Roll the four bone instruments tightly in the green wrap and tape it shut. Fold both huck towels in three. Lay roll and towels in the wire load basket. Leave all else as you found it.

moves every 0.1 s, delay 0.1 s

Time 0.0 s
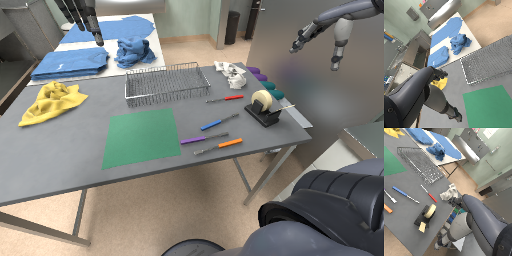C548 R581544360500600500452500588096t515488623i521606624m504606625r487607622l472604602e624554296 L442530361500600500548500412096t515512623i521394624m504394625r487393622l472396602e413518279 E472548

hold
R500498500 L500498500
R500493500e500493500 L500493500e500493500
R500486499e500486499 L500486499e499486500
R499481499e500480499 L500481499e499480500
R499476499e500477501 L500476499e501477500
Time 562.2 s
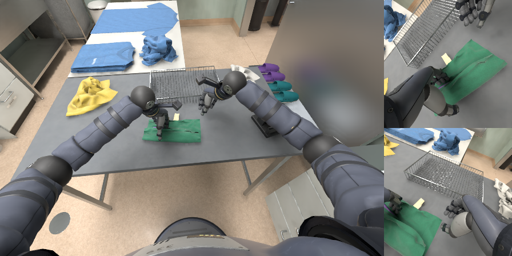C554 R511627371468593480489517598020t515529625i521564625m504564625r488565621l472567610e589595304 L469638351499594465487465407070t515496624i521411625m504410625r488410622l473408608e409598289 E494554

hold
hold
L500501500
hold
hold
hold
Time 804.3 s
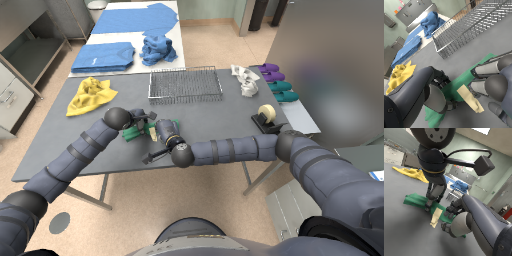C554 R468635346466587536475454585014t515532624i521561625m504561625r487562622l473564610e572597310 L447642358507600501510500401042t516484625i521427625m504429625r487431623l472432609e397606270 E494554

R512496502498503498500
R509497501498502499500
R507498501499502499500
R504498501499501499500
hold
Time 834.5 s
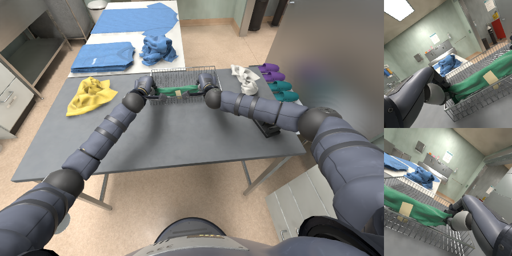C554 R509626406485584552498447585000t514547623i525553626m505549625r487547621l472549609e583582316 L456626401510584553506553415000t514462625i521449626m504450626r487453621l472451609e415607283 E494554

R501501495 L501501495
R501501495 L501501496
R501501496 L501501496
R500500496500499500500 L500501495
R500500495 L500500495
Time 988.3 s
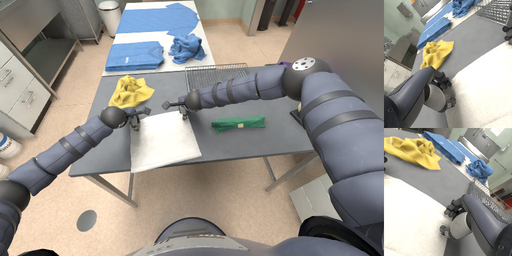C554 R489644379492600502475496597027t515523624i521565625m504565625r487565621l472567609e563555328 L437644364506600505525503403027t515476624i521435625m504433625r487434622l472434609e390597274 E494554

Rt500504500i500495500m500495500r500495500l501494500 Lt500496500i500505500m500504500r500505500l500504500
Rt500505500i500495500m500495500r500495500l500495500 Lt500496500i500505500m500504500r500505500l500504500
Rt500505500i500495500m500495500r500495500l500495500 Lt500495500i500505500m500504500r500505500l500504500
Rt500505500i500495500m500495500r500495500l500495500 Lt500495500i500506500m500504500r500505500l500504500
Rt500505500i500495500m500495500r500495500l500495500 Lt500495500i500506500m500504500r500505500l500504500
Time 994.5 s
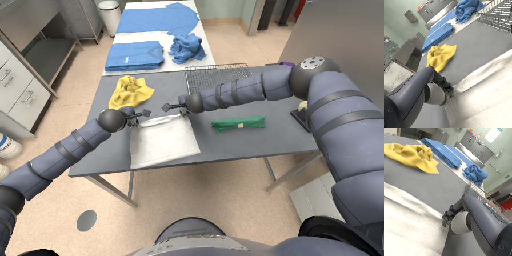C554 R490639376490599510475488596000t515538624i521550626m503548625r487547622l472549609e568554327 L438639361504599514525513404000t515460624i521448626m504450625r487453622l473451609e388597269 E494554

R502493493504500502500t505535482i497478489 L502493493504500501500
R502494492504500502500 L502493492504500500500
R503494492504500501500 L502493492504500501500
R502494491504500501500e506498499 L502494491505500501500
R502494491505500501500e506498499 L503495491505500501500
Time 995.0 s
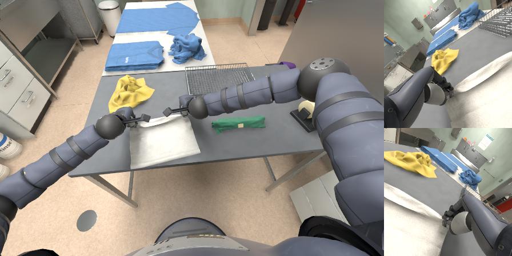C554 R491635373488598517475480595000t515538624i521550626m502547625r487547622l472549609e573554326 L439635357502598522525520405000t515459624i521448626m504450625r487453622l473451609e386598265 E494554

R502495491505500501500 L502495491504500501500
R502495491504500501500 L502495490504500501500
R502496490504500502500m503491495 L502495489504500501500
R503496489504500502500 L503496489504500501500
R503497489504500501500 L503497489504500501500
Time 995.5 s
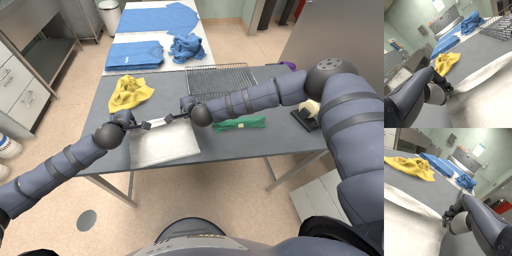C554 R492632368485596525476471593000t515538624i521550626m503548625r487547622l472549609e577555325 L440631352500596529525528407000t515459624i521448626m504450625r487453622l473451609e385598261 E494554

R502497489504500501500 L502497489505500501500
R503497489504500501500 L502498489505500501500
R503498488505500501500e504503498 L503498489504500501500e496499492
R503499488505500501500e502503499 L503499488504500501500
R502500488504500502500 L503499488504500501500
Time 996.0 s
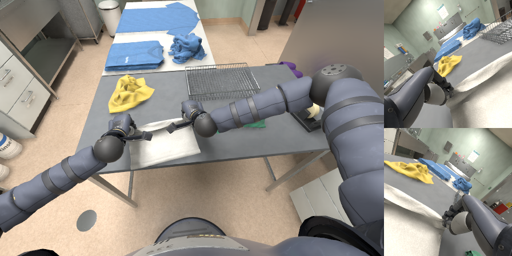C554 R493630362483593533477463590000t515538624i522550626m504548625r487547622l472549609e579557325 L441630346498593537524537410000t515459624i521448626m504450625r487453622l473451609e383599256 E494554

R502500489504499502500 L502500488504500501500
R503500489504499501500 L502500489505500501500
R504500489504500501500 L503501488505500501500
R503501488504500501500 L503501488504500501500
R502502488505500501500 L502502489504500501500
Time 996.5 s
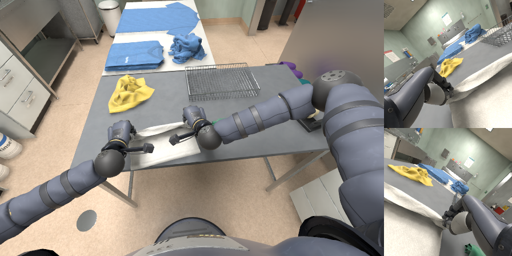C554 R495630356480589540477456587000t515538624i522550626m504548625r487547622l472549609e581561323 L443630340497589545523545414000t515459624i521448626m504450625r487453622l473451609e382600250 E494554

R502503489505500501500e499507499 L502503489505500501500
R502503489504500502500 L503503489505500501500
R502503489504500502500 L503504489504501501500
R503505490504500501500 L502504490504500501500
R503505491504500501500 L502504491504500501500
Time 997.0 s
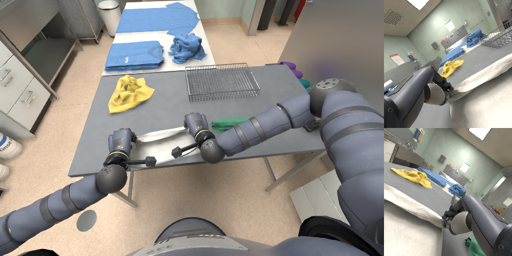C554 R496632350478585547478448583000t515538624i522550626m504548625r487547622l472549609e582566322 L444632335495585552522552417000t515459624i521448626m504450625r487453622l473451609e383602245 E494554

R502505491505500501500 L502505491504500501500
R502505491505500501500 L502506491505500501500
R502506491504500502500 L502507491505500501500
R502506492504500502500e502514495 L502506492504500501500
R502507492504500501500e503517493 L502506493504500501500
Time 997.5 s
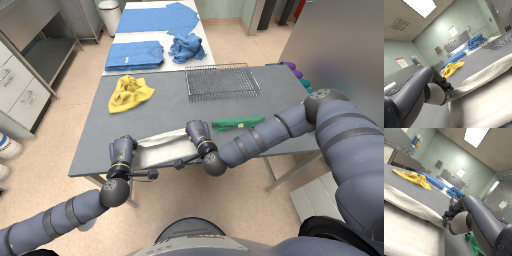C554 R497634346476580554480441578000t515538624i522550626m504548625r487547622l472549609e582573320 L445634330494580559521559422000t515459624i521448626m504450625r487453622l473451609e384604240 E494554

R502507493505500501500e503516493 L502507493505500501500
R502507494505499501500 L501508493505500501500
R501508495504499501500 L501508494504500501500
R501508495504500502500e499514494 L501507495504501501500
R501508495504500502500e502516492 L501508496504501501500
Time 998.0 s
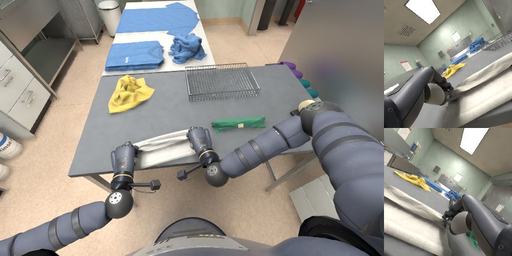C554 R498638343474576560480435573000t515538624i522550626m504548625r487547622l472549609e582579318 L445638327493575565520565427000t515459624i521448626m504450625r487453622l473451609e385605237 E494554

R501508496504500501500e503516491 L501508496504500501500
R501506497504500501500e502512493 L501507497504500501500
R501504499e501507496
R500502500 L500502500501500500500
L500500500
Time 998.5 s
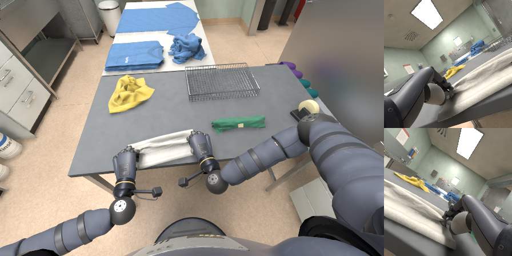C554 R498641342472571565482430569000t515538624i522550626m504548625r487547622l472549609e583585314 L446641326492571570518570431000t515459624i521448626m504450625r487453622l473451609e386606235 E494554

hold
hold
R500498501501500500500 L499499502
R499497502 L498498504
R499498503 L498498505
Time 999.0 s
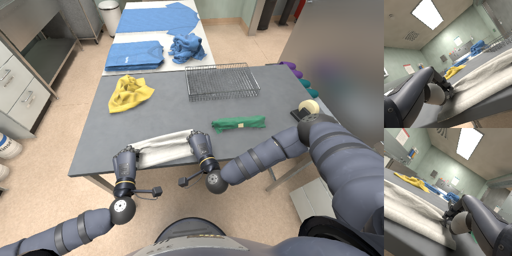C554 R498640342473570565482429569000t515538624i522550626m504548625r487547622l472549609e583585314 L445640326492571570518570431000t515459624i521448626m504450625r487453622l473451609e386606235 E494554

R499499503 L499499504
Le498498504
R500500501 L500499501
hold
hold
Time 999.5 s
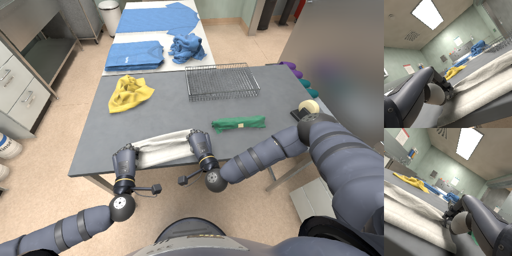C554 R498640343472570565482429568000t515538624i522550626m504548625r487547622l472549609e583585314 L445640328492571570518570431000t515459624i521448626m504450625r487453622l473451609e385606236 E494554

hold
R500499500 L500500500500501500500
Rt504530486i498482492m500494496r500502500l500502500 Lt503472486i499518491m501506496r500498500l499498501
R500498500500500501500t502515495i499495497m500503499r500508500l500505500 Lt501488495i500506497m500499499r500492500l498493501
Rt501499499i500509500m500511500r500510500l499512501 L500499499t500504500i501494499m500492500r500488500l499489500
R500499498499500500500t501495501i501510500m501512501r500513501l500513501 L501499498t500509501i501490501m500491501r501491500l500487500
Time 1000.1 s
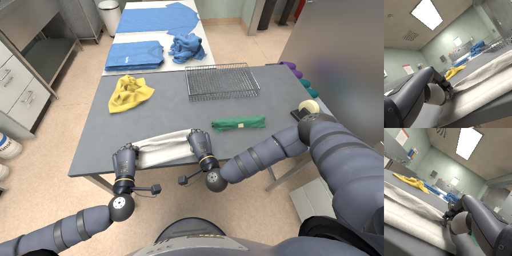C554 R498640343472570565483429569000t514538624i521552626m504552624r487553621l472554610e583585314 L445640328493571570518570431000t515458623i521445626m504446625r487446622l471445610e385605236 E494554

R501499497t501494501i500510499m501511501r500508500l500509500 L501499497499500499500t500511501i500493499m500492500r500492500l502494499
R502499495498500499500i500507499m500505500l501504499 L502499495498500499500t500507501m500496500r500496500l501496500
R502499493498500499500t500498500i500502500m500501500 L502499493497500500500t500502500i500500499m500499500
R502499491498500499500 L502499491i500501500
R503500491498500499500 L502500491498500499500
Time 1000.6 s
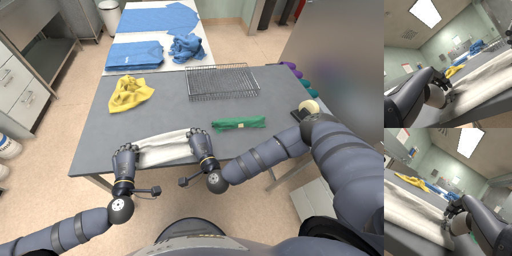C554 R498639339473573563481432571014t515533625i521561625m504561625r487561622l472563609e584585314 L446639324493573568518568429014t515468624i521438625m504439625r487439622l472437609e384605235 E494554

R503500491498500500500 L502500491498500499500
R502500491497500500500e501498501 L503500491498500499500
R502500491 L503500491497500499500
R501500492498500499500 L502500492
R501500495 L501499496499500500500
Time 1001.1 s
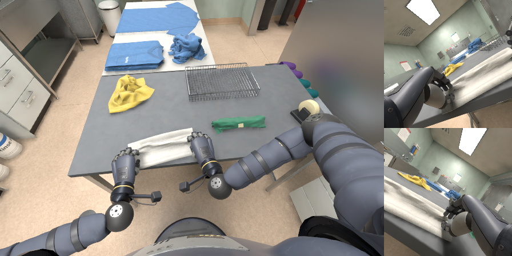C554 R500639335474576560481435574014t515532624i521561625m504561625r487561622l472563609e585585313 L447640320494576565519565426013t515467624i521439625m504439625r487439622l472437609e384604233 E494554

hold
hold
L500500500
R500499500499500500500t500503500i500497500m500497500r500497500l500497500 L500499500499500500500t500497500i500503500m500503500r500503500l500503500
R500493501496500499500t500507498i500497499m500498499 L500493501496500499500t500494498i500504499m500502499
R499487503492500498500t500503500i500497500m500497500 L500486503492500498500t500498500i500502500m500503500l500502500
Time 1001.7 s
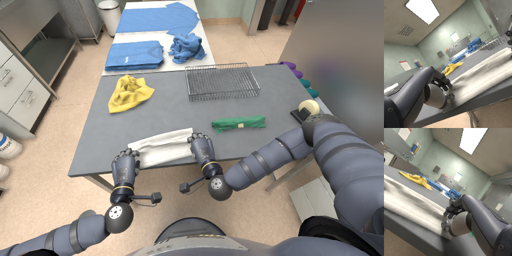C554 R500639334474577558481437575011t515534624i521560625m504560625r487560622l472562609e586584314 L448639319494577564519563425011t515466624i521441625m504440625r487440622l472438609e384604233 E494554

R498484508488500497500t500507498i500497499m500498499 L501484507488500497500t501493498i500504498m500502499
R497485512484499496500t500499501i500500501m500499501e506471510 L501485513485500496500t501486495i500508497m500504498
R495490517483499496500t500505498i500497499m500499499e503470511 L502490519483500495500t500501500i500501500m499500500
R494496521483500496500t500497501i500501500m500500501e501475509 L502496523483500495500t500497499i500502500m500501500
R494499523482500496500e498477508 L502499524483500495500t499507503i500497502m500498502
